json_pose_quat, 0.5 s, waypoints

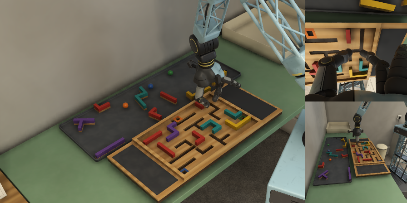R 549 -275 88, -6 -9 -99, -39 -91 11, 21, tips 0 -23 176, 30 120 161, 0 21 178, -30 124 158. Base. Camera -22 1083 1231, 42 -67 -61, -88 -48 -7
{"arm": {"position": [0.549, -0.275, 0.088], "rotation": [0.050, 0.978, -0.201, -0.022], "gripper": 0.021, "thumb": [0.000, -0.023, 0.176], "index": [0.030, 0.120, 0.161], "middle": [0.000, 0.021, 0.178], "ring": [-0.030, 0.124, 0.158]}, "base": [0.000, 0.000, 0.000]}

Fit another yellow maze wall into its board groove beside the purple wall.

{"arm": {"position": [0.678, -0.350, 0.067], "rotation": [0.041, 0.973, -0.227, -0.013], "gripper": 0.020, "index": [0.030, 0.125, 0.157]}}
